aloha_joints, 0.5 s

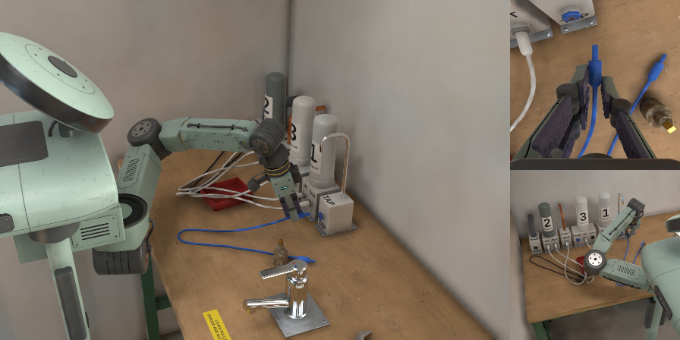R joints -71 102 66 121 -98 -93 -38, 673 52 91, 31 0 -95, -24 -97 -8, 13. Torso joints 582. Base. Camera 114 -1052 949, 33 80 -51, 93 -38 1
[-1.233, 1.776, 1.158, 2.110, -1.708, -1.619, -0.671, 0.11, 0.582, 0.000, 0.000, 0.000]

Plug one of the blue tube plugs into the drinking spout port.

[-1.173, 1.787, 1.253, 1.967, -1.762, -1.648, -0.831, 0.00, 0.582, 0.000, 0.000, 0.000]
